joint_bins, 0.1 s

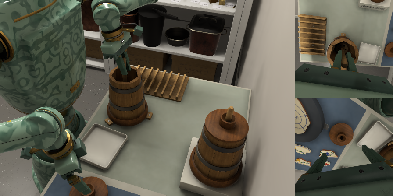R joints 84 83 -85 130 -122 83 -17, 390 -323 126, 18 17 -97, -65 76 1, 110. L joints 102 20 -87 130 121 -118 -34, 353 39 202, 26 -1 -96, -6 -100 0, 14. Torso joints 320. Base. Camera 713 -644 796, -28 67 -69, 93 38 0

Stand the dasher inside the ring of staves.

128 128 128 128 128 128 128 162 128 128 128 128 128 128 128 126 128 128 128 128
